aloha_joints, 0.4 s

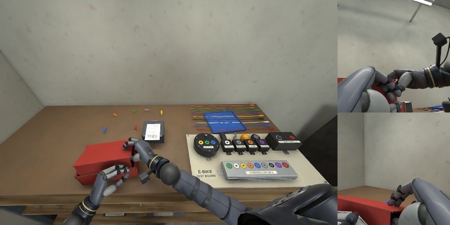R joints 3 19 -38 118 -17 -26 70, 495 20 931, 48 70 -54, 81 -11 58, 16, tips 14 37 122, 23 64 124, 7 72 125, -10 40 62, -21 40 56. L joints 3 40 -44 103 7 36 50, 415 36 911, 29 -93 -24, -46 8 -88, 6, tips 16 -36 124, 24 -58 126, 6 -57 125, -10 -41 66, -23 -38 60. Torso joints 706. Base. Head -22 40. Camera 129 -32 1428, 71 -29 -64, -38 -93 0
[0.053, 0.698, -0.767, 1.797, 0.124, 0.625, 0.877, 0.07, 0.016, -0.036, 0.124, 0.024, -0.058, 0.126, 0.006, -0.057, 0.125, -0.010, -0.041, 0.066, -0.023, -0.038, 0.060, 0.048, 0.326, -0.655, 2.054, -0.291, -0.458, 1.226, 0.17, 0.014, 0.037, 0.122, 0.023, 0.064, 0.124, 0.007, 0.072, 0.125, -0.010, 0.040, 0.062, -0.021, 0.040, 0.056, 0.706, 0.000, 0.000, 0.000, -0.385, 0.698]

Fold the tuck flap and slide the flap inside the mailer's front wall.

[0.059, 0.697, -0.771, 1.793, 0.123, 0.626, 0.881, 0.07, 0.015, -0.037, 0.124, 0.024, -0.058, 0.126, 0.006, -0.057, 0.125, -0.010, -0.041, 0.066, -0.023, -0.038, 0.060, 0.032, 0.335, -0.647, 2.052, -0.292, -0.441, 1.230, 0.00, 0.014, 0.041, 0.121, 0.023, 0.060, 0.123, 0.006, 0.063, 0.122, -0.010, 0.041, 0.058, -0.021, 0.040, 0.053, 0.706, 0.000, 0.000, 0.000, -0.385, 0.698]
